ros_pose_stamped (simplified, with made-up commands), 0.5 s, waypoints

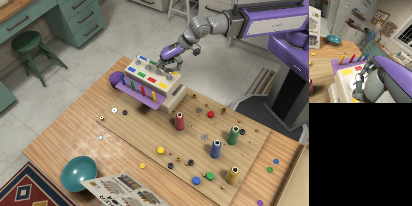R 696 -101 246, 15 8 -99, 89 -44 9, 4, tips 18 30 105, 18 65 105, 7 33 70, -8 29 64, -17 31 56. Base. Camera 984 562 1037, -17 -56 -81, -89 43 -11
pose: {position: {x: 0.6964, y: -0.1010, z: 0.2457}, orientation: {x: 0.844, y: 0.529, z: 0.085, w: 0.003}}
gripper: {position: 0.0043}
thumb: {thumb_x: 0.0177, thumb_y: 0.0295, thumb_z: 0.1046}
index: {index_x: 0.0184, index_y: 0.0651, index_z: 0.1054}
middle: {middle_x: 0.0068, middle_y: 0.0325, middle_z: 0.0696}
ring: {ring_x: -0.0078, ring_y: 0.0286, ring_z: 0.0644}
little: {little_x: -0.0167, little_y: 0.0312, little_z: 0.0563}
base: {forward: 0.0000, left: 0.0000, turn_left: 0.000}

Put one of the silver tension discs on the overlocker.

pose: {position: {x: 0.6965, y: -0.1011, z: 0.2354}, orientation: {x: 0.844, y: 0.529, z: 0.085, w: 0.003}}
gripper: {position: 0.0000}
thumb: {thumb_x: 0.0179, thumb_y: 0.0355, thumb_z: 0.1023}
index: {index_x: 0.0192, index_y: 0.0593, index_z: 0.1029}
middle: {middle_x: 0.0068, middle_y: 0.0327, middle_z: 0.0695}
ring: {ring_x: -0.0081, ring_y: 0.0286, ring_z: 0.0632}
little: {little_x: -0.0160, little_y: 0.0314, little_z: 0.0569}
